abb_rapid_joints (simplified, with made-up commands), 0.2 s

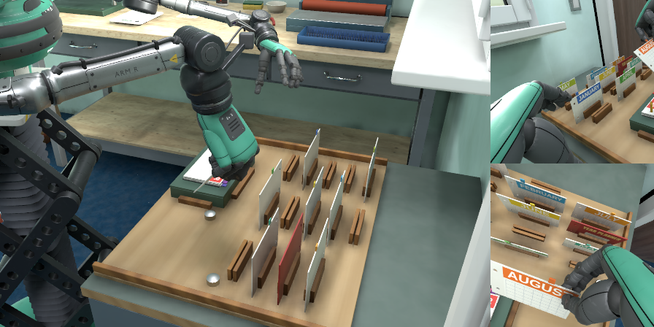R joints 54 73 -52 108 78 -81 72, 445 -302 172, -29 46 -84, 71 -49 -51, 0, tips 15 40 123, 23 52 125, 6 52 125, -10 41 57, -22 42 51. L joints 62 39 -67 57 141 -60 -64, 573 128 137, -14 -61 -78, -55 71 -45, 96, tips 15 12 123, 21 -106 124, 4 -106 125, -13 -107 122, -28 -104 102. Torso joints 324. Base. Camera 446 -973 580, 5 86 -52, 100 -6 0
T_ROB_R: MoveAbsJ [54.0,72.8,-52.2,107.5,77.6,-81.5,71.9], v10, fine, tool0;
T_ROB_R: g_MoveTo 0.0;
T_ROB_R: Set_thumb [14.9,40.5,123.2];
T_ROB_R: Set_index [22.8,52.1,124.9];
T_ROB_R: Set_middle [6.4,52.0,124.6];
T_ROB_R: Set_ring [-9.8,41.4,56.6];
T_ROB_R: Set_little [-22.0,41.5,51.3];
T_ROB_L: MoveAbsJ [61.9,38.9,-67.3,56.7,141.3,-59.6,-63.6], v10, fine, tool0;
T_ROB_L: g_MoveTo 96.0;
T_ROB_L: Set_thumb [15.1,12.0,123.1];
T_ROB_L: Set_index [21.1,-105.7,124.2];
T_ROB_L: Set_middle [4.0,-106.2,125.3];
T_ROB_L: Set_ring [-12.5,-106.9,121.6];
T_ROB_L: Set_little [-28.1,-104.4,102.2];
Set_torso [324.2];
Set_base [0.0,0.0,0.0];

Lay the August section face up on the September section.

T_ROB_R: MoveAbsJ [57.3,61.8,-53.9,98.5,81.4,-93.0,74.7], v300, fine, tool0;
T_ROB_R: g_MoveTo 0.5;
T_ROB_R: Set_thumb [17.1,59.5,114.8];
T_ROB_R: Set_index [20.8,42.0,120.6];
T_ROB_R: Set_middle [5.4,42.4,119.5];
T_ROB_R: Set_ring [-9.8,43.4,55.6];
T_ROB_R: Set_little [-21.4,40.8,51.9];
T_ROB_L: MoveAbsJ [61.9,38.8,-67.3,56.6,141.3,-59.7,-63.6], v10, fine, tool0;
Set_base [0.0,0.1,0.0];
